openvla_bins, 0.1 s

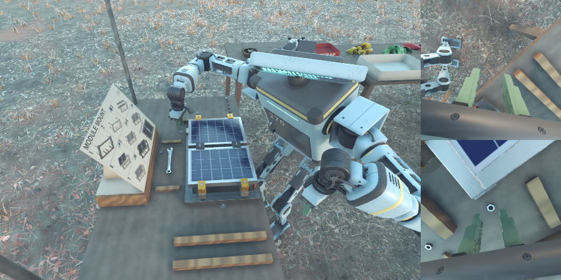R -167 -79 1241, 0 73 69, -32 65 -69, 27. L 322 219 720, -1 73 68, -82 38 -42, 34. Base. Camera 1643, 0 -73 -69

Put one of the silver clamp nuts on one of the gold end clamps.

128 133 132 128 128 128 63 128 128 128 128 128 128 79 128 128 128
